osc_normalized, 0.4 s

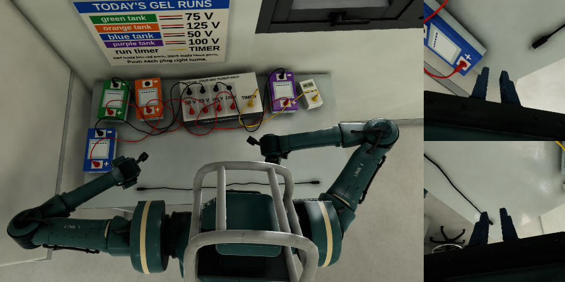R 316 -207 171, 7 -35 -94, 95 -27 17, 21. L 273 404 130, 9 43 -90, -86 -42 -29, 21. Base. Camera 60 59 1193, 30 -1 -95, -3 -100 0

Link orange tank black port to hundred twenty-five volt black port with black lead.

[-0.216, -0.446, -0.176, -0.311, 0.167, 0.175, 0.62, -0.048, -0.206, -0.095, 0.266, 0.281, -0.257, 0.62, 0.000, 0.000, 0.000]
